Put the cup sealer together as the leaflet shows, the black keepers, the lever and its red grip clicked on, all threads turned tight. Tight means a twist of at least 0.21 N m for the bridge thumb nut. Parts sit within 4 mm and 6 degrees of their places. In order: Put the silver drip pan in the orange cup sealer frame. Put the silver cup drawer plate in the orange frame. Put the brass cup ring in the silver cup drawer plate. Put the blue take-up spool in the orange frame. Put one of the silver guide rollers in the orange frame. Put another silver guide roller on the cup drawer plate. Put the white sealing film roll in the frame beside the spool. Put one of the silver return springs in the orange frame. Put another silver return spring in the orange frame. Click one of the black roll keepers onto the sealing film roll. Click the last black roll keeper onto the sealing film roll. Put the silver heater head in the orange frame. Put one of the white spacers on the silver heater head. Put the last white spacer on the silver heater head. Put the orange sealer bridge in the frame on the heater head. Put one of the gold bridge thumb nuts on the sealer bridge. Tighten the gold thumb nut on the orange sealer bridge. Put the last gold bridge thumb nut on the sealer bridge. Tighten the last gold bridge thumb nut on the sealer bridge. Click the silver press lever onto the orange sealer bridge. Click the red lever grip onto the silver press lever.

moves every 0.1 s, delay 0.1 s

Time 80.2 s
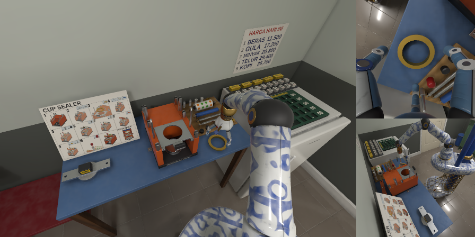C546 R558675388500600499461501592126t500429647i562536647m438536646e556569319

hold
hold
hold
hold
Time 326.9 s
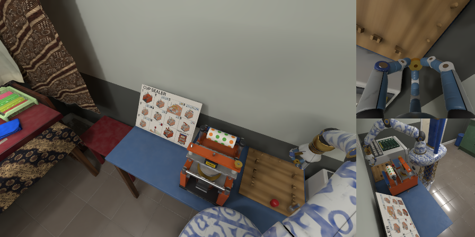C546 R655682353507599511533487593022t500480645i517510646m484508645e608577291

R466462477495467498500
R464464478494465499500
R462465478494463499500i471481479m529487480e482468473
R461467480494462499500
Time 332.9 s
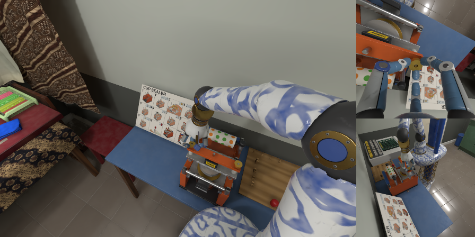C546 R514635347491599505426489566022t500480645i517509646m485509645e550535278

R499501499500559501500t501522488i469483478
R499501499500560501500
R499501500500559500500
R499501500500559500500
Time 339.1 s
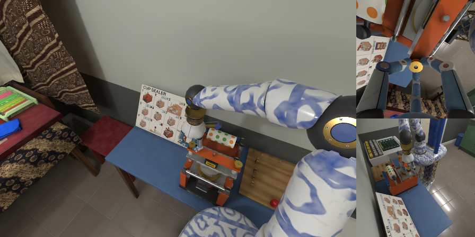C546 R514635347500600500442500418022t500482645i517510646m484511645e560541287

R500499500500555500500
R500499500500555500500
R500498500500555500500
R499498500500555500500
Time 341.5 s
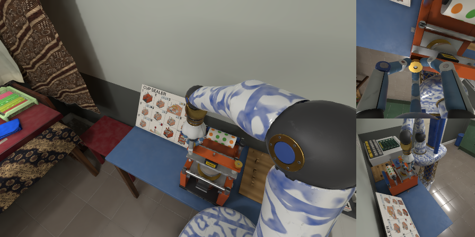C546 R514636346500600500574500432022t500481645i516510645m483510645e539536278

hold
R500498501t500512494i486490492m514490492
R500498501500497500500t500499500i499500500m501500500
R500496501500492500500i501500500m499500500
R500495501500484500500t500499500i501500500m499500500
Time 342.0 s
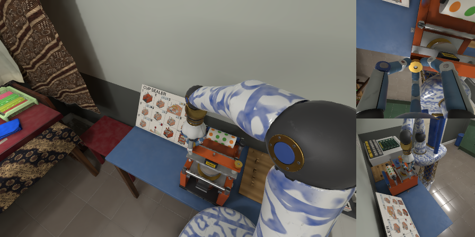C546 R514635347500600501571500430024t500481646i517511646m482510646e539536278

R500496500500467499500t500498500i501500499m500500499
R500498500500451499500t500497500i502500499m499501499
R500500500500444500500t500495500i504502500m496503500e508501503
R501500500500442500500t500495501i505502501m495504501
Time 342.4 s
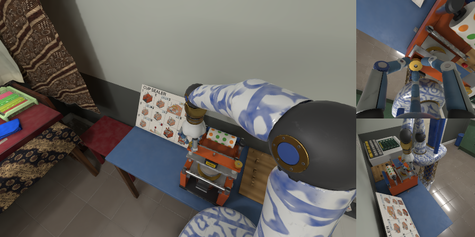C546 R514634347501600501592500460028t500478646i519511646m480511646e540535278

R501500500500442500500m496503501
R500500500499442500500t500498501m498501501
R500500500499443500500
R500499500500443500500t500499500i501501500
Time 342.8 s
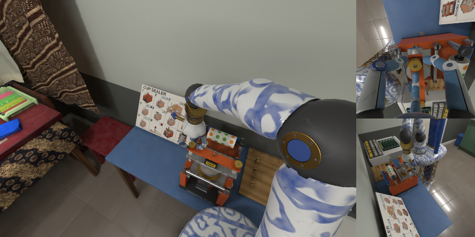C546 R514634347501600501584499554039t500473647i523513646m475514646e543536279

R500499499500442500500
R500500499500442500500
R500501500500442500500
R500500500500442500500
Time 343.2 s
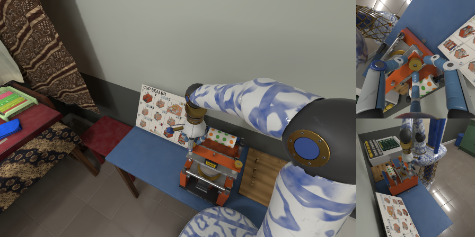C546 R514634347500600501523499597040t500472647i524514646m475514647e545536280

R500499500500442499500
R500499500500442499500
R500500500500442500500e511502505
R500500500499443500500
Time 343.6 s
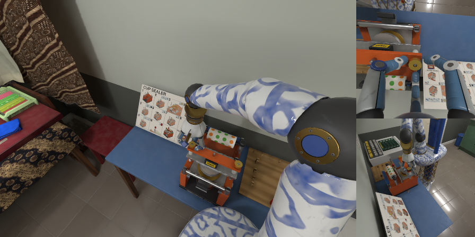C546 R514634347501600501431500573040t500472647i524514646m475514647e548536281

R501500500500443500500
R500500500500442500500
R500500500500443500500
R500500500500443500500
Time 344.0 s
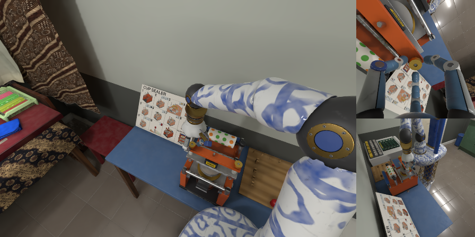C546 R514634347500600501400500494040t500472647i524514646m475514647e553538283

R500500500500442499500
R500500500500442499500e517507509
R500500500500443500500
R500500500500443500500
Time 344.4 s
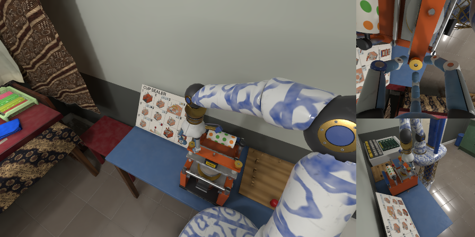C546 R514634347501600501441501419040t500472647i524514646m475514647e559540286

R500502499500442500500
R500503500500447500500
R500502500500467500500
R500501500500488500500
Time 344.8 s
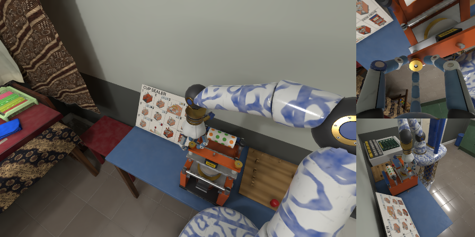C546 R514635347501600501521501402040t500472647i524514646m475514647e567544291

hold
hold
R501500500500502500500t500503500i498499500m503498500
Rt500509500i493496500m508496500
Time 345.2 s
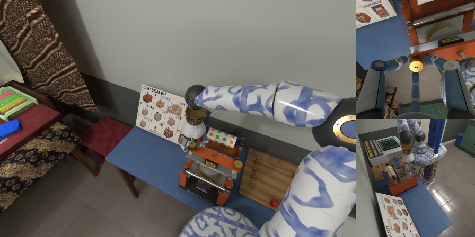C546 R514635347500600501532501405040t500472647i524514646m475514647e568545292

R500500500500502500500t500512500i490494500m511494500
R500500500500507500500t500505500i490494500m510494500
R500500500500526500500i499500500m501499500
R500500500500547500500t500510495i488494493m512492492
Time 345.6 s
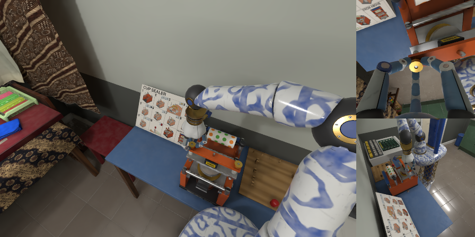C546 R514635347501600501528501404025t500480647i518511647m482511648e567545291

R500500500500557500500t500520489i477488485m523486484
R500500500500559500500t500526485i469484478m531481477
R500499500500558500500m530481478
R499499500500558500500i470486480m529480478
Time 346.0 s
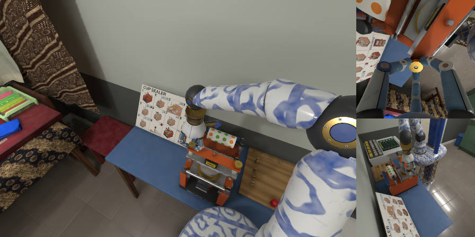C546 R514635347501600500450501414022t500482646i518508646m484511646e559540287

R499499500501559500500i469487480
R499499500501559500500m528480478
R499499500500558500500
R499499501500558500500
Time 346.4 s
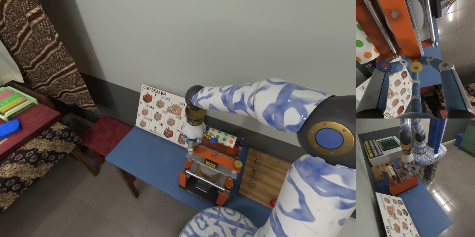C546 R514635347501600501401501485022t500482646i518508646m484511646e553538284

R499499501500559500500i469488479m528480478
R499499501500559501500
R499499501500558500500
R499499501500558500500i469489480m528480478
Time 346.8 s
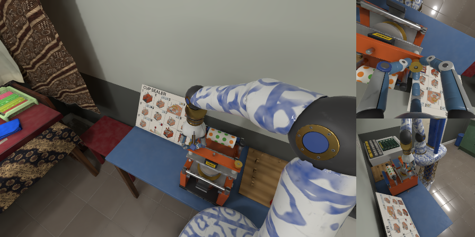C546 R514636347500600500426500567022t500482646i518508646m484510646e548537282

R500499502501559500500
R500499502501559500500
R500499502500558500500
R501499502500558500500
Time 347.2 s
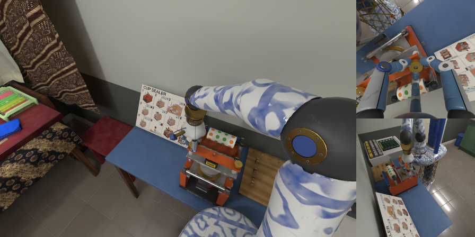C546 R514636347501600500506499600022t500482646i517508645m483510646e545536281

R501499501501558500500
R501499501501558500500e498499498
R501499501500559500500
R502499501500559500500
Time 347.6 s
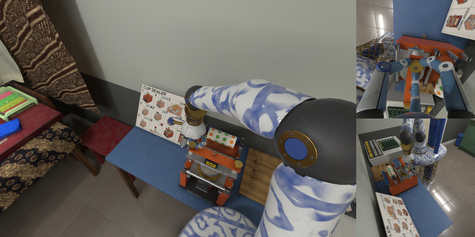C546 R514636347500600501581499559022t500482646i516509645m482509646e543536280

R501499500501558500500
R501499500501558500500
R501499500500559500500
R501499499500555500500
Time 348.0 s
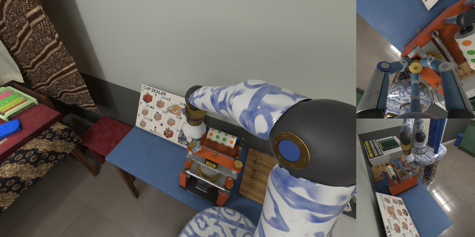C546 R514636347500600501597500475022t500482646i515510645m482509646e540536279

R501499499500534500500
hold
hold
hold
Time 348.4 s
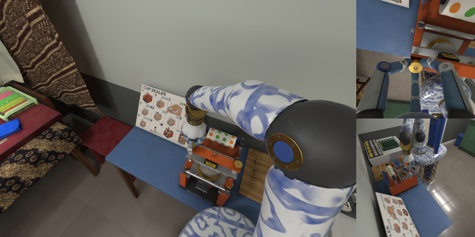C546 R514636347500600500571500429022t500482646i515510645m482509646e539536279

Rt500512494i485493492m517490491
R500498500500498500500t500501500i499500500m501500500
R500497500500493500500t500499500i501500500m499500500
R500495499500485500500t500499500i501501500m499500500
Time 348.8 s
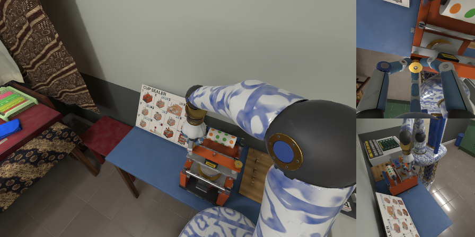C546 R514636347500600500572500430023t500481646i516510646m481510647e539536279

R500496499500468500500t500499499i501501499m499501499
R500498500500451500500t500499499i502501499m499501499
R500499500500443500500t500494500i506503500m496504500
R500499500500442500500t500493500
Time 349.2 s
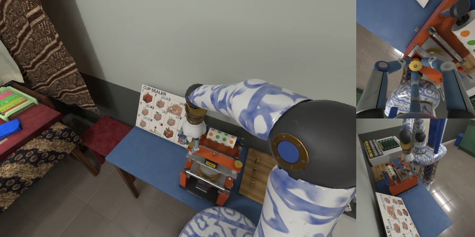C546 R514634347500600500598500480029t500478646i518512645m478511646e540536279

R500500500500442500500
R500500500500443500500t500498500i502500501m499501500
R501500500500442500500
R501500500500442500500
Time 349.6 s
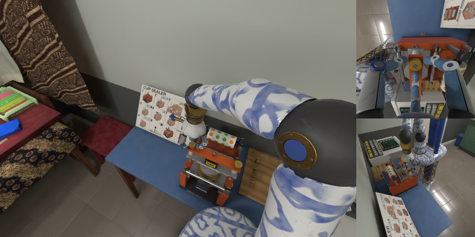C546 R514634347500600500578499563040t500472646i524514646m476514647e542536279

R500500500500442500500
R500500500500442500500e509502503
R500500500500443500500
R500499500500443500500
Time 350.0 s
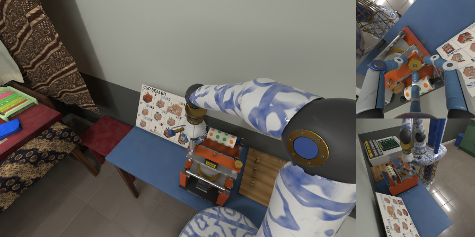C546 R514634347500600501512499599040t500472646i524514647m476514647e545536280

R500499500500442500500
R500500500499442499500
R500500500500442499500
R500500500500442500500
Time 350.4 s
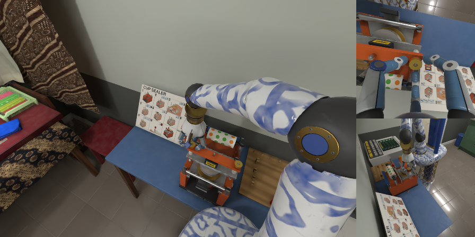C546 R514634347501600501431500573040t500472646i524514647m476514647e548537281

R500500500500442500500
R500500500500443500500
R500500500500442500500e513503506
R500500500500442500500
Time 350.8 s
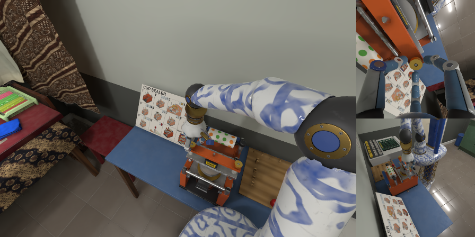C546 R514634347500600501401500483040t500472646i524514647m476514647e551537282

R500500500500442500500
R500500499500442499500
R500499500500443499500
R500500500500443500500
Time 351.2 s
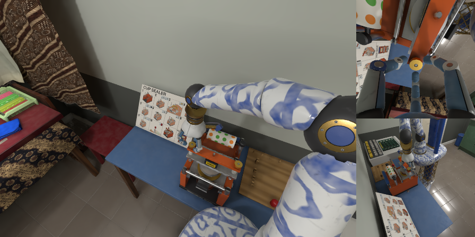C546 R514634347501600501450501413040t500472646i524514647m476514647e557539285

R501502500500443500500
R501503500500446500500
R500502500500466500500
hold
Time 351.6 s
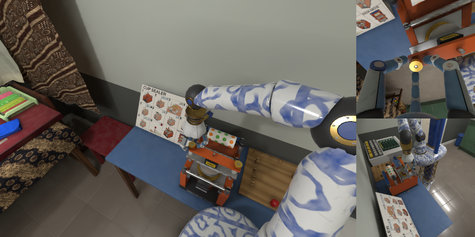C546 R514635347500600501528501404040t500472646i524514647m476514647e565543290

R499500499500499500500
hold
Rt500502500i497499500m503499500
R500501500500501500500t500508500i492496500m508496500
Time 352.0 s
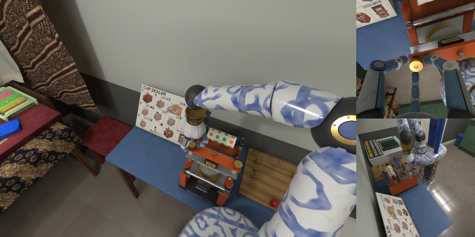C546 R514635347501600501532501405040t500472646i524514647m476514647e566544290

R500501500500502500500t500511500i489494500m511494500
R501501500500502500500t500511501i495497500m509495500
R501500500500506500500t500504500i500499499m501500499
R500501500500526500500t500504497i491494495m509495495
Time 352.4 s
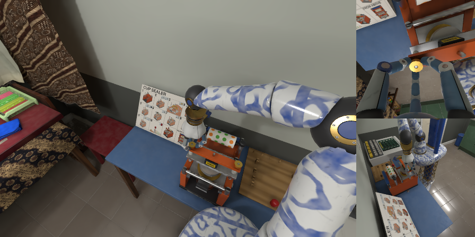C546 R514635347501600501529501404025t500481648i518511648m482510648e566544290

R501501500500548500500t500514492i478488488m521488488
R500500500500557500500t500522487i469483480m529482480
R500500500500559500500t500524486i467483477m531482477
R500500500500559500500i467483477
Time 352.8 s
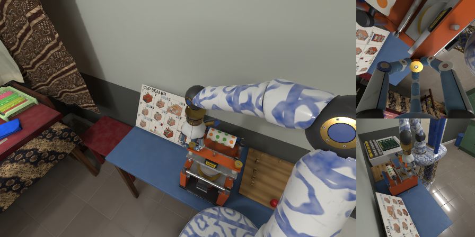C546 R514636347501600501461501408022t500482646i518509647m484509646e560541287

R500500500500559500500m530484478
R500499500500558500500
R500499500500558500500
R500500500501559500500
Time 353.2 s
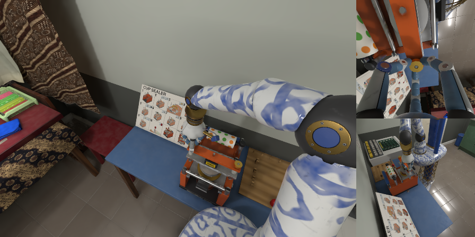C546 R514636347501600500407501463021t500482646i518509647m484509646e553538284

R499499500501559500500
R499499500500559500500
R499500500500559500500
R499499501500558500500
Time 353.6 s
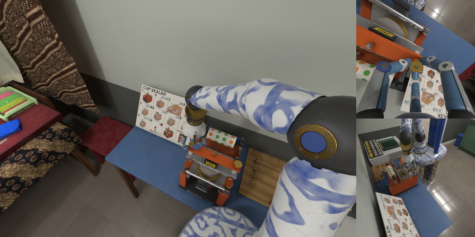C546 R514636347501600500419500558021t500482646i518509647m484508646e548537282

R499499501500558500500
R499500501501559500500
R499500501501559500500
R499499501501559500500e497500499
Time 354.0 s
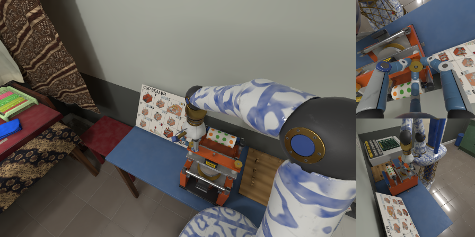C546 R514636347501600500483500599021t500482646i517509646m484508646e545536281

R499499502500558500500
R499500502500559500500m531486479
R500500502501559500500
R500499502501558500500
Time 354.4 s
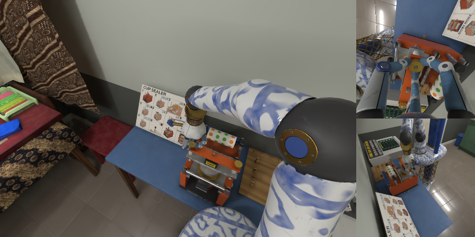C546 R514636347500600500566500575021t500482646i517509646m483508646e543536280

R500499502500558500500
R500500502500559500500
R501500502500558500500
R501500502500558500500
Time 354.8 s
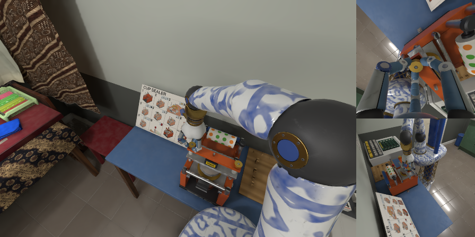C546 R514636347500600500599500484022t500482646i517510646m483508646e540536279

R501500502500555500500
R501500501500534499500
R501500501500512499500
Rm532486478
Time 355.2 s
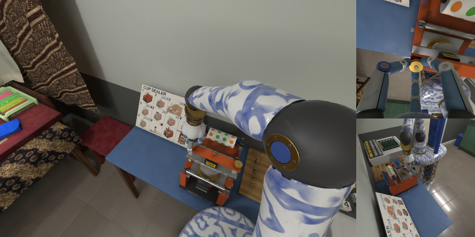C546 R514636347501600500570500429021t500482646i517510646m483509646e539536279

hold
Rt500518490i475487484m525489485
R501499501500498500500t500506497i491495496m509496496
R502499501500496500500t500499500i500500501m499500500
R502498501500492500500t500499500i501500500m499500500
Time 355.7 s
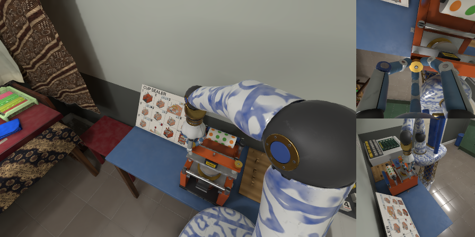C546 R514636347501600500570500429023t500482646i517510647m483509647e538536279

R501496501500485500500t500499500i502500500m500501500
R501496501500468500500t500498499i502501499m500501499
R501498500500452500500t500494500i505503499m497504499
R500500500500444500500t500493501i506503500m496505499
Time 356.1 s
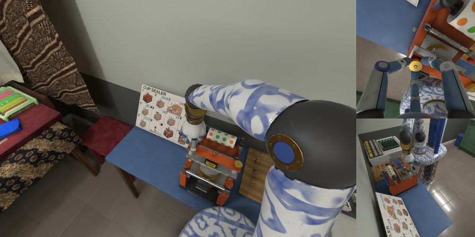C546 R514635347501600500591500458029t500479646i519511647m479510647e539536279

R500500500500443500500t500495501i504502500m496504500
R500499500500443500500m498501500
R500499500500444500500
R500500500500444500500
